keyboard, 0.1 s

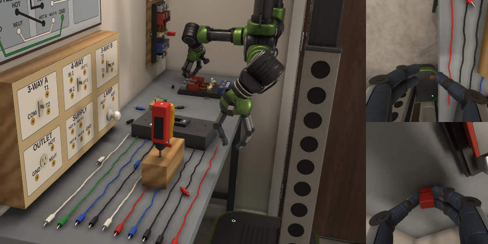R 57 616 2093, -19 97 18, -69 0 -73, 17, tips 0 -18 145, 12 16 147, -12 16 147. L 161 540 1190, -1 100 -5, -93 1 38, 25, tips 0 21 146, 12 -20 147, -12 -21 147. Base. Camera 1492, 1 38 93, 100 -4 0

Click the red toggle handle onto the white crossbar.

R> d1 e1 x15
